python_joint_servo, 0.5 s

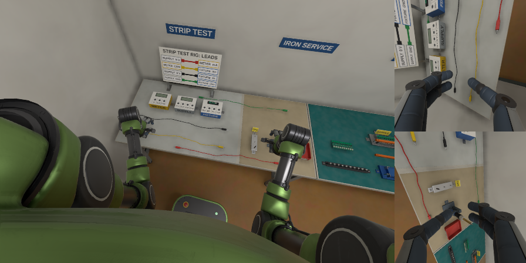R joints 7 -1 110 0 -110 -7, 526 -263 285, 63 0 -78, 78 0 63, 29, tips 0 -23 145, 12 22 147, -12 22 147. L joints 30 -4 103 -3 -104 -30, 458 402 224, 57 0 -82, -82 0 -57, 28, tips 0 23 145, 12 -22 146, -12 -22 146. Torso joints 811. Base. Camera 87 21 1048, 45 12 -89, 26 -97 0
right.servo_j([0.123, -0.024, 1.920, -0.002, -1.913, -0.126])
right.gripper.move(0.029)
right.move_thumb(0.000, -0.023, 0.145)
right.move_index(0.012, 0.022, 0.147)
right.move_middle(-0.012, 0.022, 0.147)
left.servo_j([0.522, -0.063, 1.804, -0.045, -1.818, -0.531])
left.gripper.move(0.028)
left.move_thumb(0.000, 0.023, 0.145)
left.move_index(0.012, -0.022, 0.146)
left.move_middle(-0.012, -0.022, 0.146)
torso.move(0.811)
base.move(0.000, 0.000, 0.000)

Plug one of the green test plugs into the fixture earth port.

right.servo_j([0.123, -0.022, 1.918, -0.002, -1.914, -0.127])
right.move_thumb(0.000, -0.024, 0.145)
left.servo_j([0.521, -0.062, 1.803, -0.045, -1.818, -0.530])
left.move_thumb(0.000, 0.023, 0.146)
base.move(0.082, -0.052, 0.016)
